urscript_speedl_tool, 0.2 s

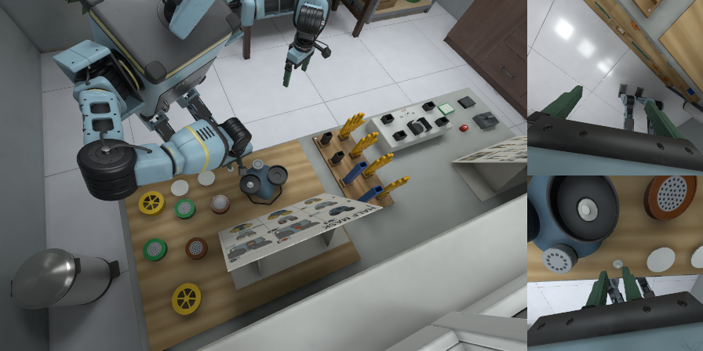R -46 756 409, -6 99 10, -84 0 -54, 25. L 175 647 746, -1 100 0, -64 -1 -77, 110. Base. Camera 839, 7 90 43, 100 -8 0

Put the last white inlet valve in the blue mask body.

speedl(in_tool([-0.055, 0.020, 0.063, -0.06, 0.36, -0.74]), a=5) # right
rq_move(197) # right
speedl(in_tool([0.000, 0.000, 0.000, 0.00, 0.00, 0.00]), a=5) # left
rq_move(0) # left
set_base([0.000, 0.000, 0.00])
